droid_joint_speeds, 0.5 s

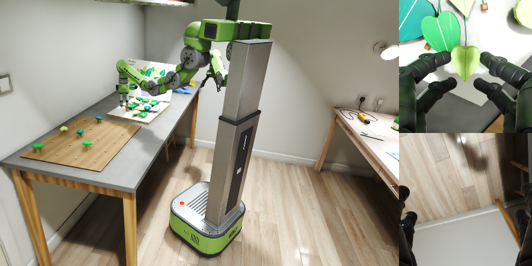R joints 36 -19 82 53 112 157 63, 410 -430 135, 0 1 -100, 97 24 0, 126, tips 18 -74 147, 18 74 147, -18 74 147, -18 -74 147. L joints 3 38 11 57 130 135 91, 639 225 70, 0 0 -100, -81 58 0, 31, tips 18 23 147, 18 -24 147, -18 -18 145, -18 19 145. Torso joints 701. Base. Camera -708 1168 714, 53 -72 -45, -77 -63 10

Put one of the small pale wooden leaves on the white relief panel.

[0.00, 0.00, 0.00, 0.00, 0.00, 0.00, 0.00, 0.00, 0.000, 0.000, 0.000, 0.000, 0.000, 0.000, 0.000, 0.000, 0.000, 0.000, 0.000, 0.000, 0.00, 0.01, -0.04, -0.01, 0.05, -0.07, 0.05, 0.87, 0.000, 0.000, 0.000, 0.000, 0.000, 0.000, 0.000, 0.000, 0.000, 0.000, 0.000, 0.000, 0.000, 0.000, 0.000, 0.000]
